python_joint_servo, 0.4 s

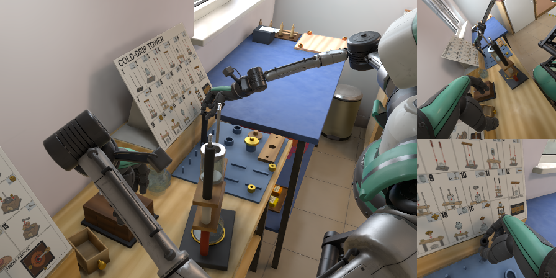R joints 99 68 -113 95 46 -32 107, 618 -341 921, 36 44 -82, 77 -63 0, 9, tips 15 29 124, 16 61 126, 6 43 74, -10 41 66, -21 39 59. L joints 71 60 -39 87 106 -97 -50, 490 298 1100, 0 0 -100, -21 98 0, 66, tips 15 -6 124, 24 -86 125, 6 -87 126, -10 -40 66, -21 -39 60. Torso joints 270. Base. Camera 186 704 1565, 31 -78 -55, -92 -40 4
right.servo_j([1.721, 1.194, -1.969, 1.663, 0.810, -0.566, 1.873])
right.gripper.move(0.009)
right.move_thumb(0.015, 0.029, 0.124)
right.move_index(0.016, 0.061, 0.126)
right.move_middle(0.006, 0.043, 0.074)
right.move_ring(-0.010, 0.041, 0.066)
right.move_little(-0.021, 0.039, 0.059)
left.servo_j([1.248, 1.042, -0.673, 1.515, 1.854, -1.695, -0.872])
left.gripper.move(0.066)
left.move_thumb(0.015, -0.006, 0.124)
left.move_index(0.024, -0.086, 0.125)
left.move_middle(0.006, -0.087, 0.126)
left.move_ring(-0.010, -0.040, 0.066)
left.move_little(-0.021, -0.039, 0.060)
torso.move(0.270)
base.move(0.000, 0.000, 0.000)

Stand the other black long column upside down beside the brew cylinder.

right.servo_j([1.729, 1.197, -1.967, 1.667, 0.821, -0.572, 1.862])
right.gripper.move(0.000)
right.move_thumb(0.016, 0.042, 0.120)
right.move_index(0.018, 0.048, 0.121)
right.move_middle(0.007, 0.043, 0.069)
right.move_ring(-0.010, 0.041, 0.061)
right.move_little(-0.020, 0.039, 0.055)
left.move_index(0.024, -0.087, 0.125)
